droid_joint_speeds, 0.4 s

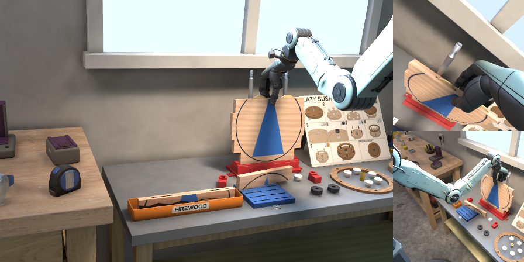R joints 22 33 83 3 -85 -3, 717 -223 281, -9 5 -99, 94 -31 -10, 17, tips 19 36 148, 30 73 150, 8 73 150, -14 52 67. Torso joints 733. Base. Camera -282 992 638, 72 -62 -31, -64 -77 6

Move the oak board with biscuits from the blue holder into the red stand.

[-0.01, 0.05, 0.25, 0.01, -0.29, 0.00, 0.71, 0.000, -0.024, 0.002, 0.000, 0.029, 0.001, 0.000, 0.026, 0.001, 0.000, -0.003, 0.015, 0.000, 0.000, 0.000, 0.000]
